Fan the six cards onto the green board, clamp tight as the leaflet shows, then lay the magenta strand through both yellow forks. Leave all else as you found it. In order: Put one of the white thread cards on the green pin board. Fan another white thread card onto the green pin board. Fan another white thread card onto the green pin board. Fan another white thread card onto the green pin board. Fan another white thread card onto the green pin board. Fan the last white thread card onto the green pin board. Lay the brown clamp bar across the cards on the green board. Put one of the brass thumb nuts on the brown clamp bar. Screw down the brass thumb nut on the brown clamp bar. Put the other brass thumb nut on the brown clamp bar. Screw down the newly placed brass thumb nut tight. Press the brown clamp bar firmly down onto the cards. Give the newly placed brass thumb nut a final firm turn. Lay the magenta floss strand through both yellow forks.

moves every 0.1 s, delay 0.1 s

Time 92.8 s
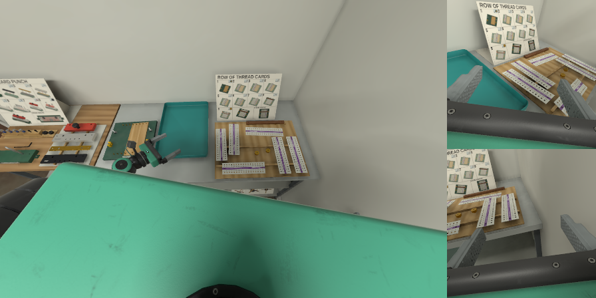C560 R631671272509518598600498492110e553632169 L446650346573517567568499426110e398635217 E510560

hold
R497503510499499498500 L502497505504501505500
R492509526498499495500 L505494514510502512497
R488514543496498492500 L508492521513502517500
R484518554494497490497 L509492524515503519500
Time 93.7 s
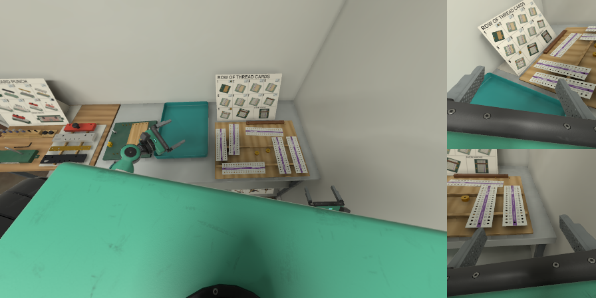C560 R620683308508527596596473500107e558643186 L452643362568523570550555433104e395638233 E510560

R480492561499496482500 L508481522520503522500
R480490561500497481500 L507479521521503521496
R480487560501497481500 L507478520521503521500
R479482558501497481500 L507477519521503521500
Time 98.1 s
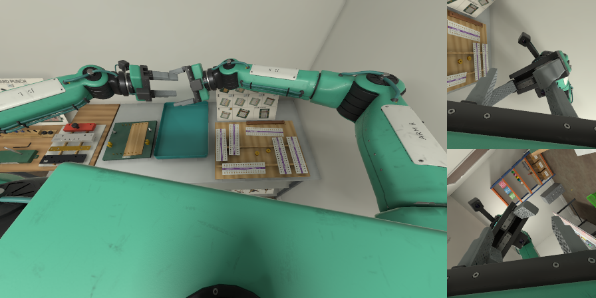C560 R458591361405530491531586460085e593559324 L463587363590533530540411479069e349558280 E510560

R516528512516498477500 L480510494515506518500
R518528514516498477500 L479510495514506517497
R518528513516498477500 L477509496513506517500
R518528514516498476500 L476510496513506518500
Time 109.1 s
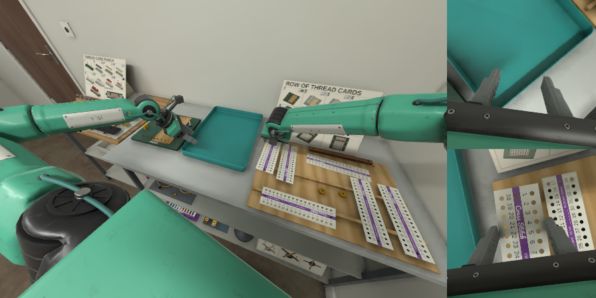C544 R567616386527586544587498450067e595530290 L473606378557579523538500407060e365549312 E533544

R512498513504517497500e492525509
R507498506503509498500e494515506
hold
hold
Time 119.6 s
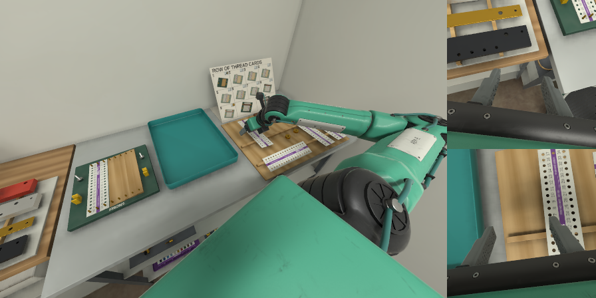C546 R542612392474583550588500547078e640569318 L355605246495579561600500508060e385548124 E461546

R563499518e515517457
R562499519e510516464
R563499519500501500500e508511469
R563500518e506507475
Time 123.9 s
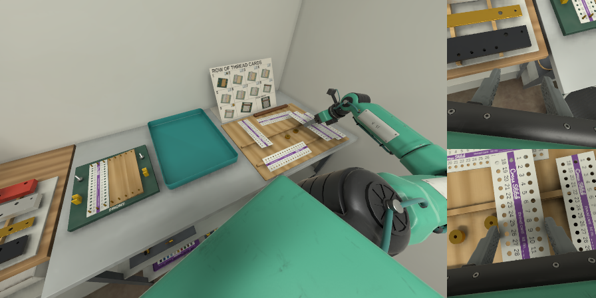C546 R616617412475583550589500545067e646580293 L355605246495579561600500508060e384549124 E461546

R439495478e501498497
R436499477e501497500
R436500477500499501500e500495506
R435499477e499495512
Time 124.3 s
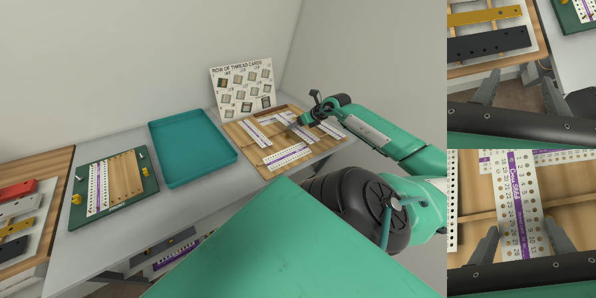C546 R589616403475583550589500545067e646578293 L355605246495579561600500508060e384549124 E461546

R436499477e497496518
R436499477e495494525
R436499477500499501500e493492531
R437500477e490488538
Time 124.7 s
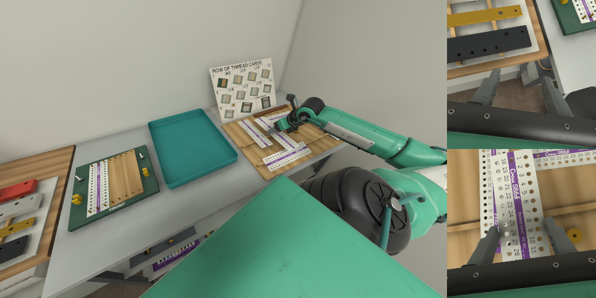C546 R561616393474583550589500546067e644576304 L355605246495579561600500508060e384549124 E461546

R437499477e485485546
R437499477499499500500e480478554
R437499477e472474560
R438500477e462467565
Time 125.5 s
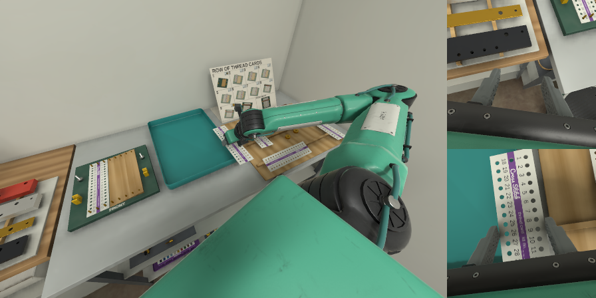C546 R507616375474583550588500547067e612552354 L355605246495579561600500508060e385548124 E461546

R437500477
R437499477e416481538
R437499477e415483529
R437499478e416488520
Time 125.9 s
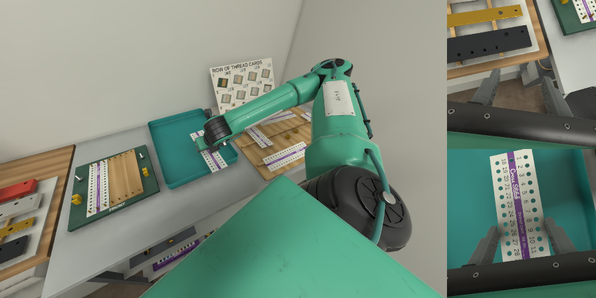C546 R479616365474583549588500547067e576543371 L355605246495579561600500508060e385548123 E461546

R437499478e418492512
R438499478500499501500e421496504
R438499478e427499499
R438499478e430503494
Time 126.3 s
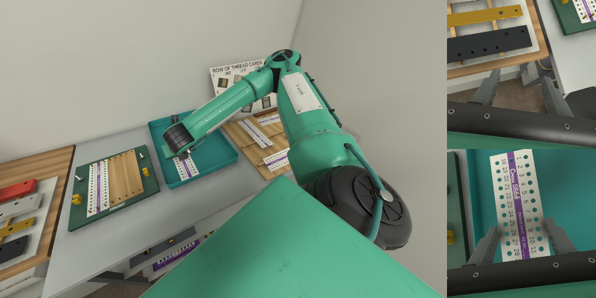C546 R452617356473583549588500548067e543541373 L356605246495579561600500508060e385548123 E461546

R437499478e432503489
R437499478e436503485
R437499478e439504481
R438499479e440506476
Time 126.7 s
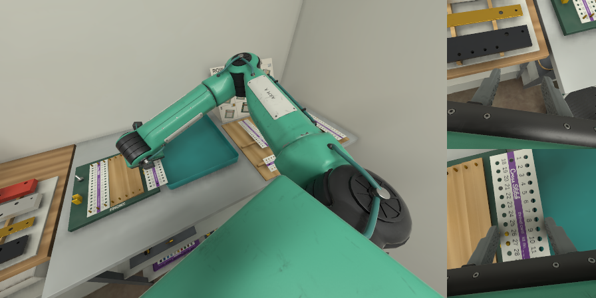C546 R424617347473583549588500548067e514543367 L356605246495579561600500508060e386548123 E461546

R438498479500499500500e442507472
R438498479e445509469
R439499480501499501500e449511467
R448503483e459512470
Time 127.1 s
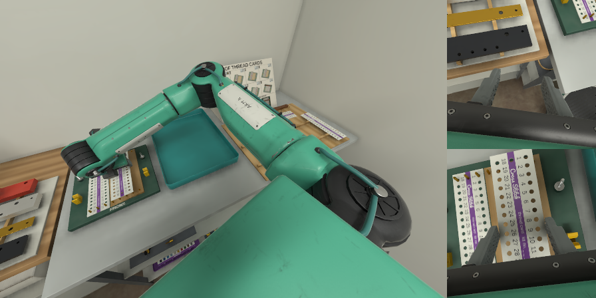C546 R397617337473583549588500548067e491546354 L356605246495579561600500508060e386548123 E461546

R460508487e468513474
R477514494500499501500
R490518498
R499513501
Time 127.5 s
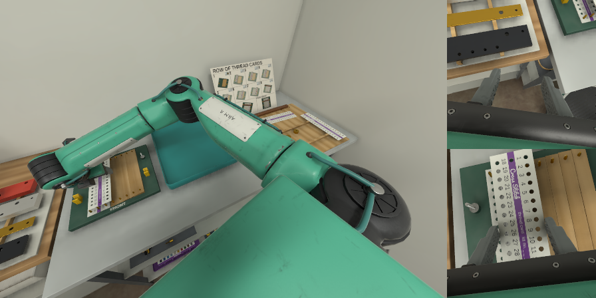C546 R385623333472583549587500549067e481552346 L356605246495579561600500508060e386548124 E461546

hold
hold
hold
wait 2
R502499501
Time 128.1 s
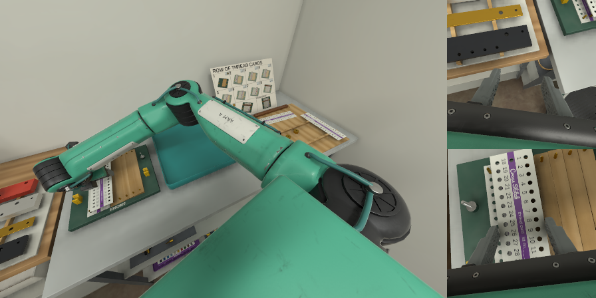C546 R385624334472583549587500549067e481552346 L356605246495579561600500508060e386548124 E461546

R503499501
hold
hold
hold
R501502500
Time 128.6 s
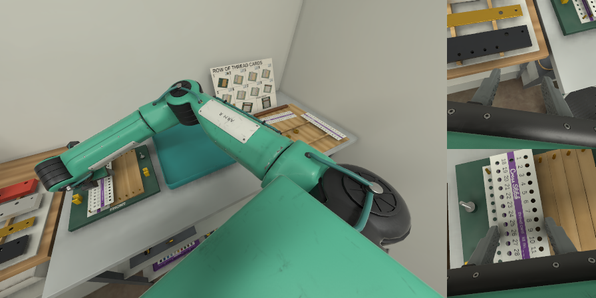C546 R386624334472583549587500549067e481552347 L356605246495579561600500508060e386548124 E461546

R501505501500500501500
R501508501
R501508500500500500510
R501505499500500500508
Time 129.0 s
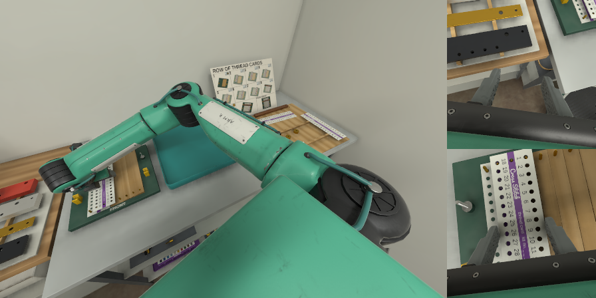C546 R385627334472583549587501549074e481554346 L356605246495579561600500508060e386548123 E461546

hold
R502499500
hold
hold
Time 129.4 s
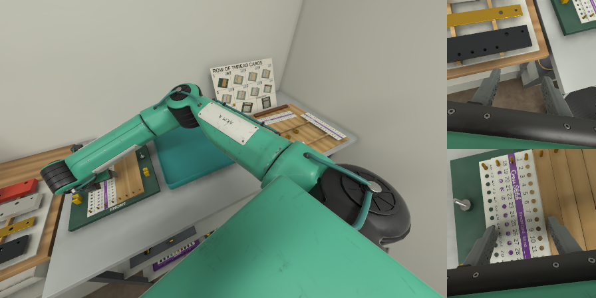C546 R385628334472583549587501549075e481555347 L356605246495579561600500508060e386548123 E461546

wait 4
R501499499
hold
hold
hold
R502482500
R504466501
R516462506
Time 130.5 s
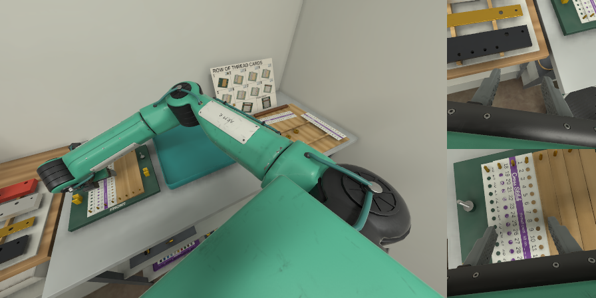C546 R386621334472583549587501549075e482551347 L356605246496579561600500508060e386548123 E461546

R532470511
R547481518e537481527
R558492521e545486530
R563499522e550491530
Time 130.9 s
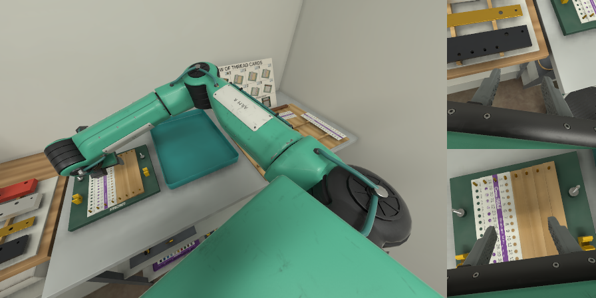C546 R403612340471582549587501549075e498543358 L356605246496579561600500508060e386548123 E461546

R564500522500501499500
R564500522
R564500522
R564500523e562495518
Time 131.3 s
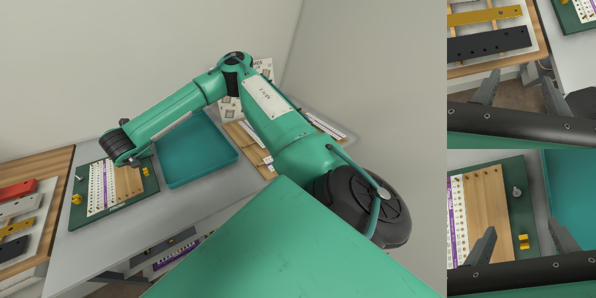C546 R430612350472582549587501549075e522541369 L356605246496579561600500508060e386548123 E461546

R564500522e564497514
R564499522e568498510
R564500522e570501505
R563500522500501500500e572504500
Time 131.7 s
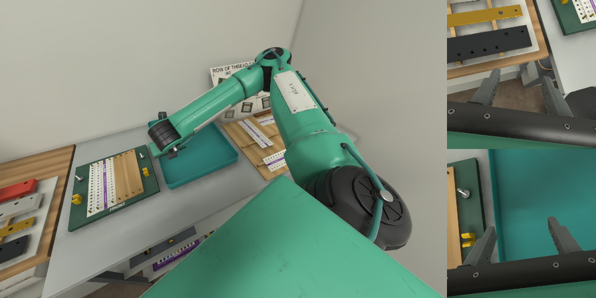C546 R456612359472582549587501549075e551540374 L356605246496579561600500508060e386548123 E461546

R562500522e573506494
R563500522e576508487
R563499522e578511480
R562499521e577515473
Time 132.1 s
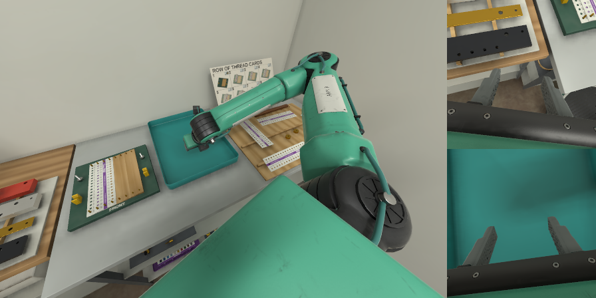C546 R483612369472582549588501548075e584543368 L355605246496579561600500508060e385548123 E461546

R562500522e577518466
R562500522500501500500e574523458
R562499522
R561499521
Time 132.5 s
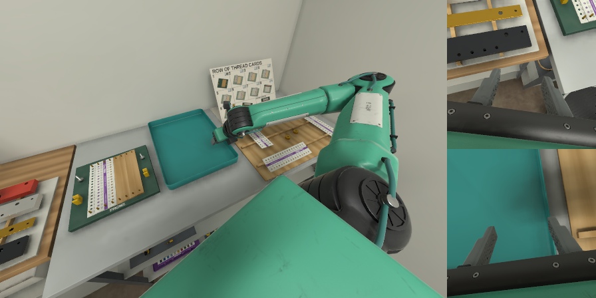C546 R509613378472583549588501548075e616553350 L355605246496579561600500508060e385548123 E461546

R561499522
R561499523
R561499523e536528444
R561499522e528527447
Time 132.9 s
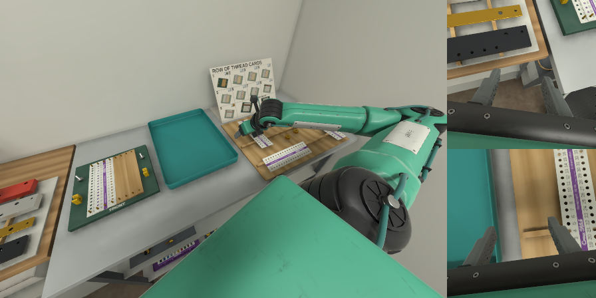C546 R535612388472583549588501548075e636565326 L355605246495579561600500508060e385548124 E461546

R562499522501501500503e521523451
R562499522e516515457
R562500522e511511464
R562500522e507510471
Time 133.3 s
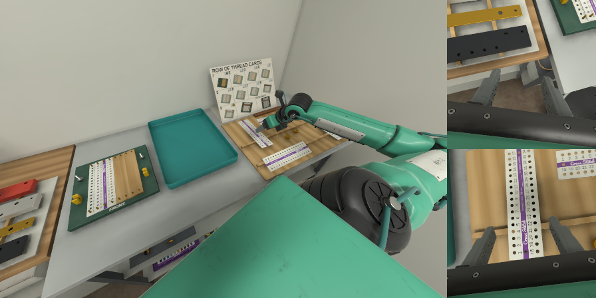C546 R562612397473582549588501547078e644573306 L355605246495579561600500508060e385548124 E461546

R561499522500501499500e505509477
R562499522e504507481
R562499522e503505485
R563499522e501504492
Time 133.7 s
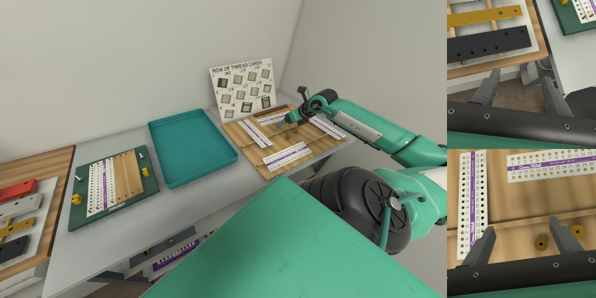C546 R588613407473583549588501547078e646576298 L355605246495579561600500508060e384549124 E461546

R562498522e500503497
R561500522e499502502
R562499522e498502507
R562499522e498498510
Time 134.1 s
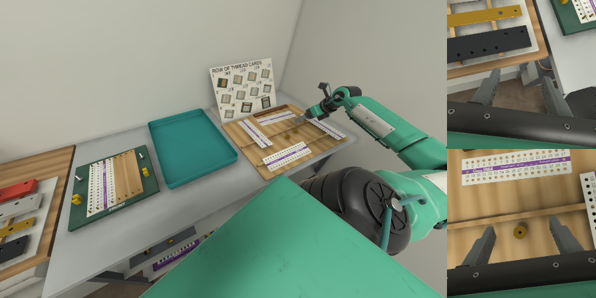C546 R614613416473583549588501547078e645578298 L355605246495579561600500508060e384549124 E461546

R561499522501501499500e497497515
R558499521e495498519
R551500518e495496520
R537505513e496495517
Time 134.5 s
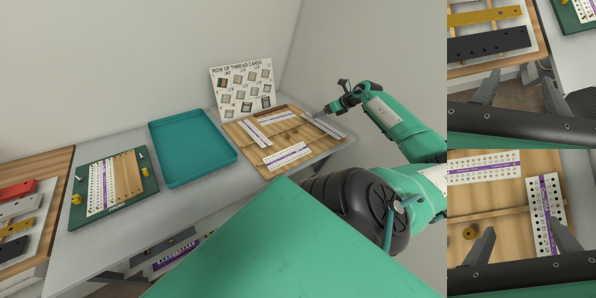C546 R639613425473582550589501546078e643576305 L355605246495579561600500508060e384549124 E461546

R523510508500501499500e496500511
R511507504e498500506
hold
hold
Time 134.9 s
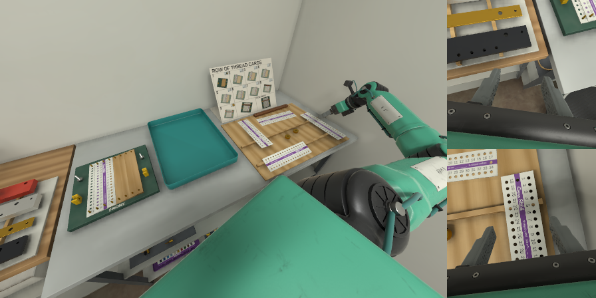C546 R645616427474583550589501546078e642576309 L355605246495579561600500508060e384548124 E461546

hold
hold
hold
R499499498
hold
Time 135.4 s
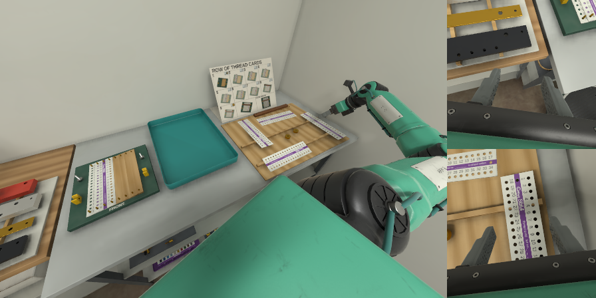C546 R645616427474583550589500546078e643576308 L355605246495579561600500508060e384548124 E461546

R499499499
hold
hold
hold
R502510497
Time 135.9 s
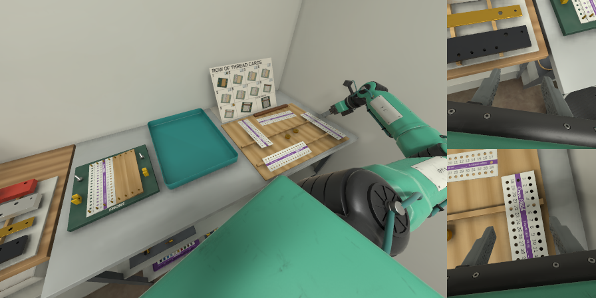C546 R645616427474583550589500546078e643576308 L355605246495579561600500508060e384548124 E461546

R504522496
R504524496
R502519497e499507499
R500516498e498508499
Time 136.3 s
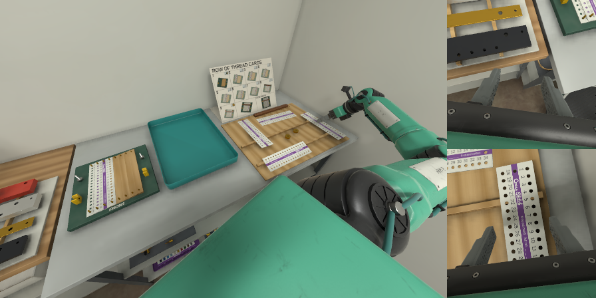C546 R646624426474583550589500546078e642578307 L355605246495579561600500508060e384548124 E461546

R500514498
R501508499
hold
R500499499
